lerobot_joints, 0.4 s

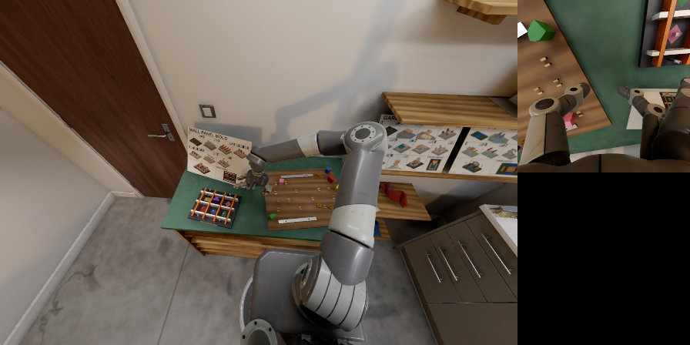R joints 23 68 62 111 -94 66 -14, 517 220 963, 0 2 -100, 27 96 2, 48, tips 0 -36 176, 30 125 157, 0 35 178, -30 125 156. Torso joints 930. Base. Camera 14 164 1792, 60 6 -79, 9 -100 0
{"j1.pos": 22.7, "j2.pos": 68.0, "j3.pos": 62.2, "j4.pos": 110.7, "j5.pos": -94.4, "j6.pos": 65.9, "j7.pos": -14.0, "grip.pos": 31, "thumb_x.pos": 0.0, "thumb_y.pos": -36.4, "thumb_z.pos": 175.6, "index_x.pos": 30.3, "index_y.pos": 125.0, "index_z.pos": 156.7, "middle_x.pos": 0.0, "middle_y.pos": 34.6, "middle_z.pos": 177.8, "ring_x.pos": -30.3, "ring_y.pos": 125.3, "ring_z.pos": 156.5, "t1.pos": 930.2, "forward.pos": 0.0, "left.pos": 0.0, "turn_left.pos": 0.0}

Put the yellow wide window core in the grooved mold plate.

{"j1.pos": 34.6, "j2.pos": 66.4, "j3.pos": 61.3, "j4.pos": 113.3, "j5.pos": -93.5, "j6.pos": 63.4, "j7.pos": -17.2, "grip.pos": 31, "thumb_x.pos": 0.0, "thumb_y.pos": -36.6, "thumb_z.pos": 175.5, "index_x.pos": 30.3, "index_y.pos": 124.8, "index_z.pos": 156.9, "middle_x.pos": 0.0, "middle_y.pos": 34.7, "middle_z.pos": 177.8, "ring_x.pos": -30.3, "ring_y.pos": 125.2, "ring_z.pos": 156.6, "t1.pos": 930.5, "forward.pos": 0.1, "left.pos": 0.0, "turn_left.pos": 0.0}
